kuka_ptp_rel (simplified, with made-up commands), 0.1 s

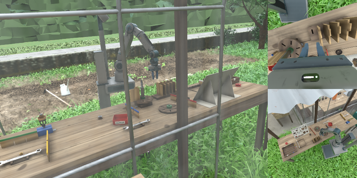R joints 18 19 -32 125 14 41 27, 331 -282 1005, -2 0 -100, 100 7 -2, 28. Torso joints 572. Base. Camera -288 -1989 1464, 22 93 -29, 96 -25 -9

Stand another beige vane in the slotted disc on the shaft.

PTP_REL {A1 -0.23, A2 0.79, A3 1.26, A4 -0.55, A5 0.26, A6 -0.28, A7 -1.37}
